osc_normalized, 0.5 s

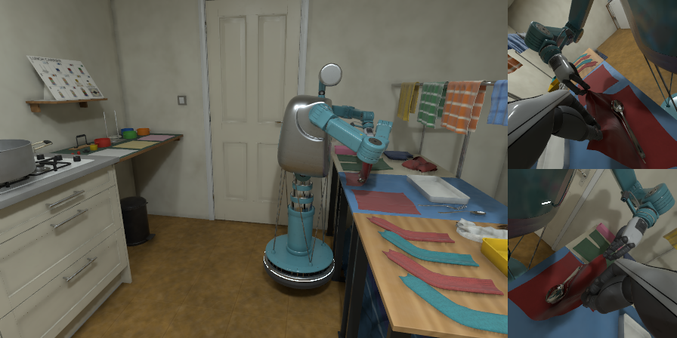R 374 -75 929, 1 0 -100, 4 100 0, 0, tips 14 42 124, 23 44 124, 4 51 126. L 370 80 944, 0 0 -100, -14 99 0, 0, tips 13 -39 126, 17 -51 126, 4 -49 126. Base. Camera 2 -1649 1322, -18 94 -29, 98 18 0

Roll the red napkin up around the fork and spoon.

[0.100, 0.000, -0.025, 0.000, 0.000, 0.000, 1.00, 0.000, 0.000, 0.000, 0.000, 0.000, 0.000, 0.000, 0.000, 0.000, 0.112, 0.001, -0.026, 0.000, 0.000, 0.000, 1.00, 0.000, 0.000, 0.000, 0.000, 0.000, 0.000, 0.000, 0.000, 0.000, 0.000, 0.000, 0.000]
